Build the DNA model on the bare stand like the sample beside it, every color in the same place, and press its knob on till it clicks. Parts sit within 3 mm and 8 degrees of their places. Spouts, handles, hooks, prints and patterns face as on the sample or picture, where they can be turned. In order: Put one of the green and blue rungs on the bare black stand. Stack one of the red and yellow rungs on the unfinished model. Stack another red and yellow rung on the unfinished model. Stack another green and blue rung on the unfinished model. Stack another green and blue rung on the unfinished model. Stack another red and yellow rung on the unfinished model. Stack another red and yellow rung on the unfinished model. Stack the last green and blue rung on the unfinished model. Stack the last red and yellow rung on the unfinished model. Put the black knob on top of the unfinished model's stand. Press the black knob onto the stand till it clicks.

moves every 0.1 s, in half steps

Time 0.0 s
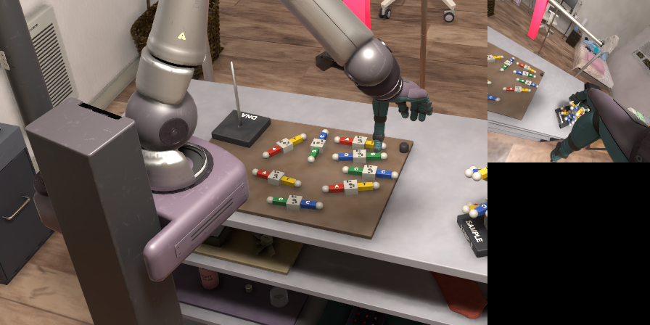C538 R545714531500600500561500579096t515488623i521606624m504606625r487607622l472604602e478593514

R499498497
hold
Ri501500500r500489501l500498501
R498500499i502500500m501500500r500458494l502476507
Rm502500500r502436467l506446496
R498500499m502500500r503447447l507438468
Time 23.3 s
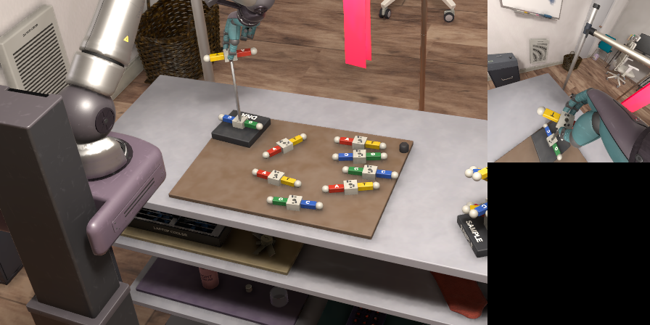C538 R466736661469595498491499600026t515526624i524567625m506568625r490542556l478542551e440631588

R501504498500502500500
R501512498501504498500
R501518498
R498522499503502499500
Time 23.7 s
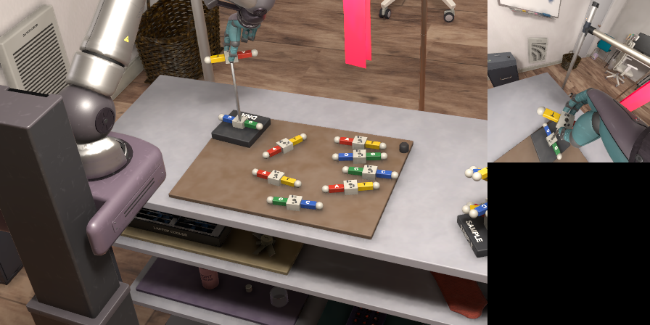C538 R467738661470595498493499600026t515526624i524567625m506568625r490542556l478542551e441632588

R500528500
R501538498
R501562498
R501584498
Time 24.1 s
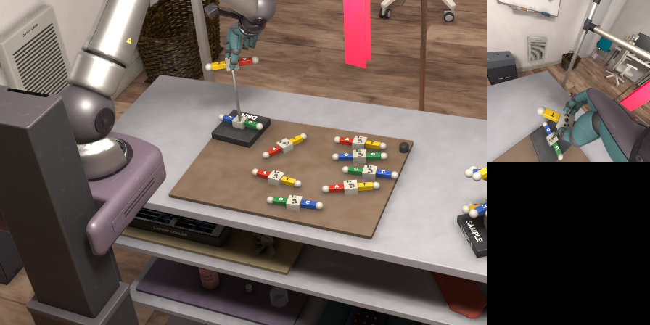C538 R467744661470595499493498600026t516526624i524567625m506567625r490542556l478542551e443635590

R499602497e544560525
R499608497
R499610497t501518495i498491498r500501500
R499610497
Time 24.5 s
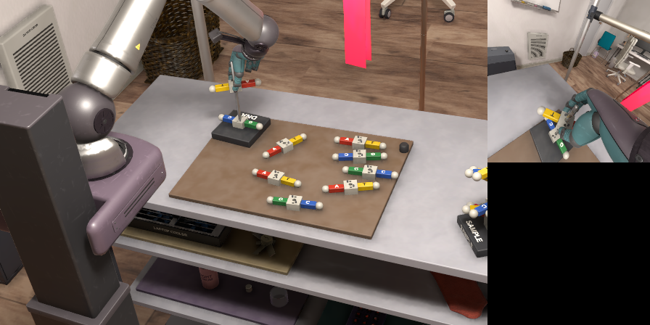C538 R467761661470595499493499600026t516526624i524567625m506567625r490542556l478542551e450645594

R499610497
R499606497
R501582498
R501552498e521542506
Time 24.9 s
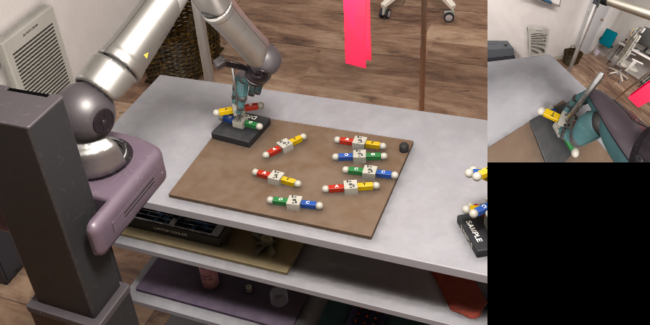C538 R466779661470595499493499600026t515526624i523567626m506567625r490543556l478542551e455657598

R501524498
R499510497t501513496i500493498m500495498
R499506497t500504499i500498499m500498499
Rt500499500i500501500m500501500
